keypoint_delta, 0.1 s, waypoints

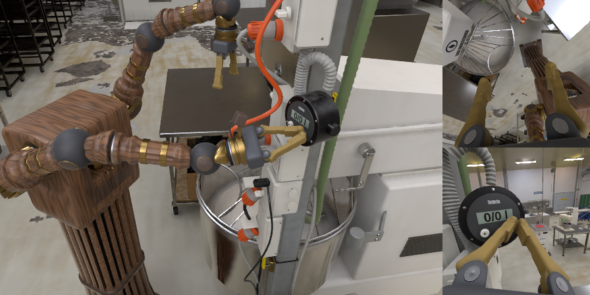R 168 386 592, 96 -26 7, 15 33 -93, 0. L 16 409 946, 0 100 0, -45 0 -89, 100. Camera 1152, 0 58 82, 100 0 0

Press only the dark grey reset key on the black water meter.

R507500503499499502500502494 L505502501500500499500501499
